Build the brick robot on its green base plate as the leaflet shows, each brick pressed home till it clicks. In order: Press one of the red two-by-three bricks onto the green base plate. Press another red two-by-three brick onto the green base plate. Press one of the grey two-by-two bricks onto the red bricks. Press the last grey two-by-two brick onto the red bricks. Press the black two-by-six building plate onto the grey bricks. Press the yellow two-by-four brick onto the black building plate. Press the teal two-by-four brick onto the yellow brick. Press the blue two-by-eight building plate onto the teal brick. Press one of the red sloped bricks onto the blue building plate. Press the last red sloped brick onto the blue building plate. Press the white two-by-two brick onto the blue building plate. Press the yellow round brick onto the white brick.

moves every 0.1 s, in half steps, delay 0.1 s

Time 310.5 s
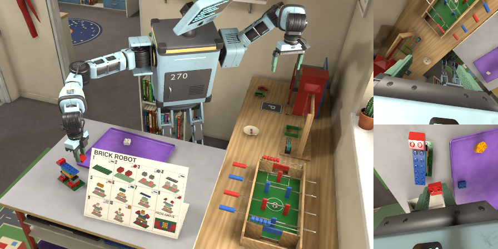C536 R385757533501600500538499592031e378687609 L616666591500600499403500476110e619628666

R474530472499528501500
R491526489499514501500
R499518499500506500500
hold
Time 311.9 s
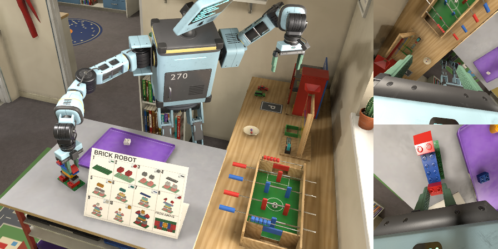C536 R379766526500600500560500580031e386692601 L616666591500600499403500476110e620628666

R501502501
hold
R501500499
R500500497
R497500497
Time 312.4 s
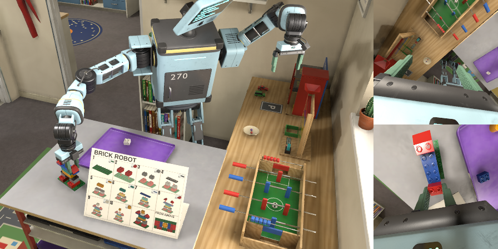C536 R380766526501600500560500580031e386692601 L616666591500600499403500476110e620628666

R499500501
R499502504
R500500503
R501502501
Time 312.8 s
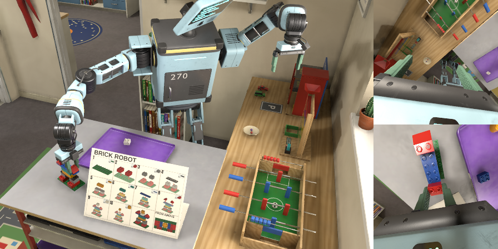C536 R379766526501600500560500580031e385692601 L616666591500600499403500476110e620628666

R501510499
R500520497
R499526499
R499526499
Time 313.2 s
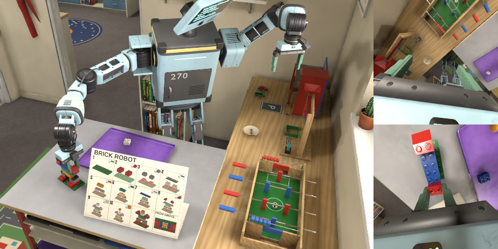C536 R379767526501600500560500580031e386693601 L616666591500600499403499476110e620628666

R499528499
R499526499
R499514499
R499502499
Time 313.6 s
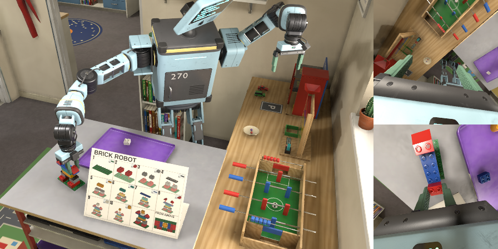C536 R379767526501600500560500580031e387693600 L616667591500600499403499476110e620628666

R499500499
hold
hold
hold
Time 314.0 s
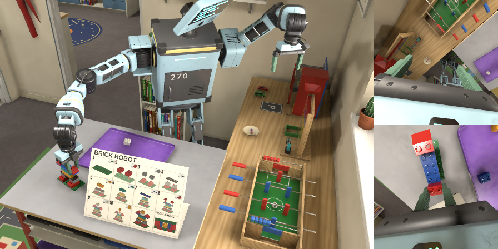C536 R379767526501600500560500580031e386693601 L616666591500600499403500476110e620629666

R500500500500500500514
hold
hold
hold
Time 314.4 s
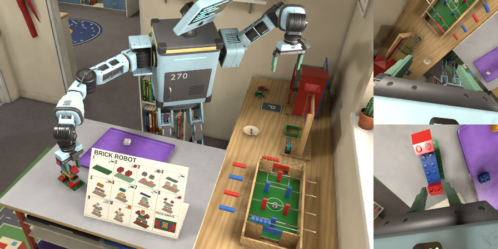C536 R379767526501600500560500580045e386692601 L616666591500600499403500476110e620628666

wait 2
R500480500
R503458503500496500500
R514448520500478500500
R525452541500460500500
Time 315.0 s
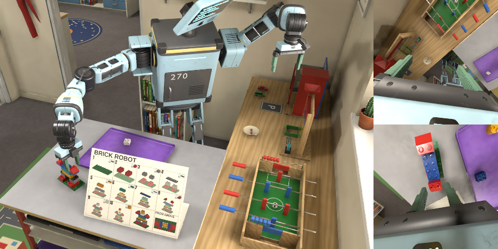C536 R380761527501600500558500582045e384691602 L616666591500600499403500476110e620628666

R538472566500448500500
R549496581500442500500
R554512587501438499500
R557520590503436500500
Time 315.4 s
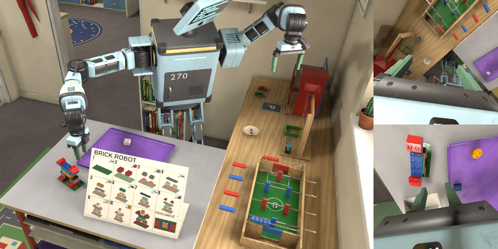C536 R389756542500600499521501598045e374687615 L616666591500600499403500476110e620628666

R557524590503436500500
R555526592501436499500
R555528592501436499500
R555528592501436499500
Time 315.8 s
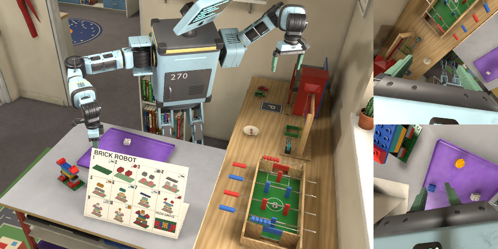C536 R400761562500600499473500596045e367689628 L616666591500600499403500476110e620628666

R557526590501436499500
R557526590501436499500
R554526590503436500500
R552528589501438499500
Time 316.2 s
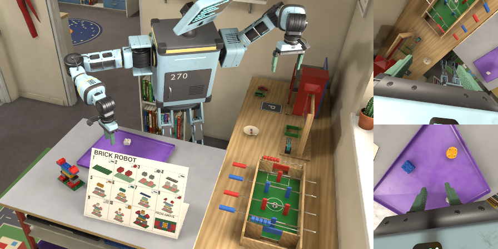C536 R413767582500600500431500572045e363689637 L616666591500600499403500476110e620628666

R554534587501438499500
R552540586501438499500
R544544571500444500500
R533548553500452500500
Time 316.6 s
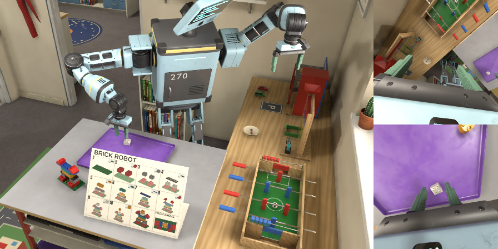C536 R424775601500600500405500533045e363690639 L616666591500600499403500476110e620628666

R519542530501468499500
R508530512501480499500
R502518504
R500508500500498500500
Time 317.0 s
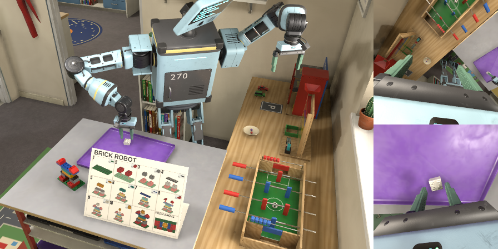C536 R427783607501600501401501511045e364692635 L616666591500600499403500476110e620628666

hold
hold
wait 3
R500508500
R499516499
